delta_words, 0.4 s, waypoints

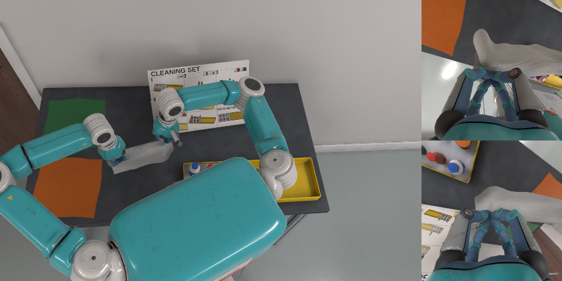R -79 1095 601, -12 99 -6, -96 -9 28, 0, tips 0 -9 120, 6 0 118, 0 4 117, -7 0 119. L -224 1094 525, 12 99 6, 28 -9 95, 0, tips 0 6 118, 8 0 119, 0 -6 118, -4 0 117. Base. Camera 2167, 7 87 48, 100 -8 0

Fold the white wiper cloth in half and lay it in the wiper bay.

R right 0t500526479i467500467m500471470r534500465 L right 0 cw 1t500479483i466500466m500531469r528500471 B502503471
